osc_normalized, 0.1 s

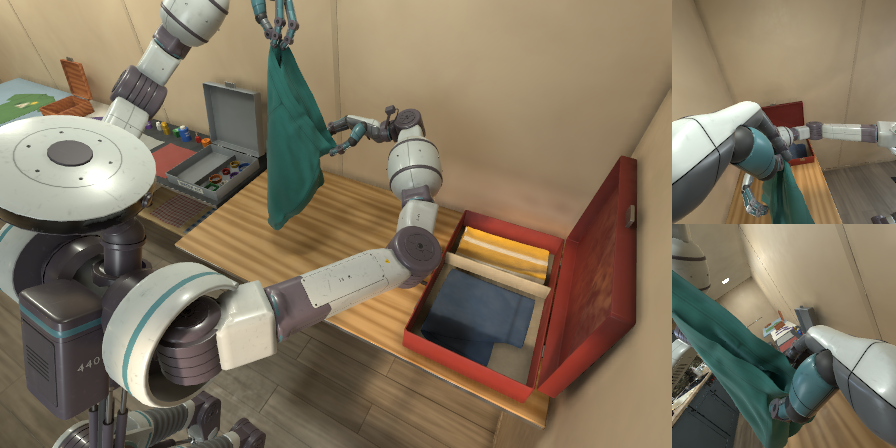R 778 -53 408, -73 55 -40, 57 82 8, 58, tips 22 20 153, 30 97 154, 6 100 154. L 690 38 725, -39 -23 -89, -17 97 -18, 0, tips 11 -59 148, 28 -62 152, 4 -73 156. Base. Camera -77 -621 1006, 62 41 -67, 51 -86 -4

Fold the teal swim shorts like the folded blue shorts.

[0.000, 0.000, 0.000, 0.000, 0.000, 0.000, 0.12, 0.000, 0.041, -0.001, 0.000, -0.027, -0.002, 0.000, -0.010, -0.002, 0.000, 0.000, 0.000, 0.000, 0.000, 0.000, 1.00, 0.000, 0.000, 0.000, 0.000, 0.000, 0.000, 0.000, 0.000, 0.000, 0.000, 0.000, 0.000]
